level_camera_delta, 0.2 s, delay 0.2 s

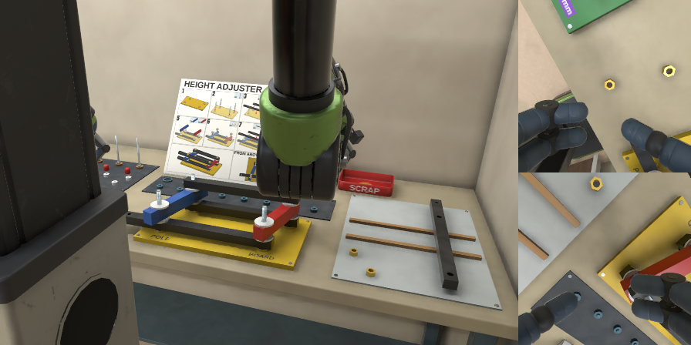R 152 363 871, -9 100 -5, -82 -10 -57, 43, tips 0 -31 129, 12 29 130, -12 29 130. L -401 372 901, -5 100 -5, 73 7 67, 27, tips 0 22 130, 12 -22 131, -12 -22 131. Base. Camera 496, 1 38 93, 100 -2 0

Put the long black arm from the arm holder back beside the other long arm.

R619500475499548499500t500500500i500500500m500500500 L500500500500500500501t500500500i500501500m500500500 B500500500
